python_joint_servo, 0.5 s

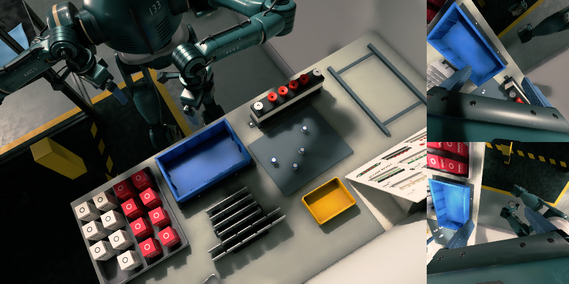R joints 113 49 -72 130 120 -101 141, 293 -151 255, 10 8 -99, -80 -58 -12, 110. L joints 102 29 -77 99 104 -107 -57, 424 93 225, 0 0 -100, -76 65 0, 110. Torso joints 353. Base. Camera 883 71 1028, -39 1 -92, 33 94 -13
right.servo_j([1.979, 0.863, -1.263, 2.266, 2.096, -1.761, 2.453])
right.gripper.move(0.110)
left.servo_j([1.788, 0.503, -1.349, 1.729, 1.818, -1.859, -0.999])
left.gripper.move(0.110)
torso.move(0.353)
base.move(0.000, 0.000, 0.000)

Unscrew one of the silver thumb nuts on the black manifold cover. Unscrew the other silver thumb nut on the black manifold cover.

right.servo_j([1.878, 0.675, -1.271, 2.210, 2.043, -1.778, 2.478])
left.servo_j([1.787, 0.504, -1.350, 1.730, 1.817, -1.858, -0.999])
torso.move(0.354)
